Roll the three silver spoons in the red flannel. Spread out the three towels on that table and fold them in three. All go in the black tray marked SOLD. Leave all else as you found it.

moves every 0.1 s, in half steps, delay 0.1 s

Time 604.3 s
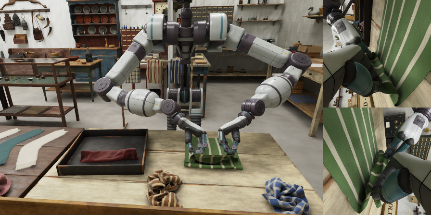C521 R537636459495564423600498492000t519548654i525565655m506563656e417589559 L575635461489564424599502488000t520452654i526436655m506440654e691558560

R500514518 L502520521
R501512515 L502516519
R502512513 L503514516
R500510509 L503510510
L501508506
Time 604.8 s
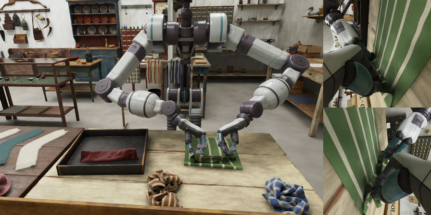C521 R537639463495564423600498492000t519548654i525565655m506563656e417592562 L575639466489564424599502488000t520452654i526436655m506440654e692561565

hold
hold
hold
R500500504t505524491i503483494m500493496 L502500504t504478492i503516494m500503498
R500498509t503507496i504500499m500506498 L502500508t502494496i503501498m500490500
R499498512t502486499i503516500m500516500 L503500510t501514499i503482500m500479501
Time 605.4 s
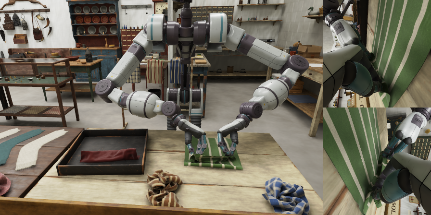C521 R537640464495564423600498492000t519548654i526565655m506563656e417593563 L575641467489564424599502488000t520452654i527436655m506440654e692562566

R499498512t502481499i502522501m500520500 L503498510t500521500i501475501m500473503
R500498513t502478500i502523499m500516500 L503498510t501523501i501478500m500481501
R500498513t500488500i501514498m500512499 L504500509t500512500i501488499m500489500
R498500514i501505499 L504502509t500503500i500497499m500496499
R498500514m500504500 L504500509
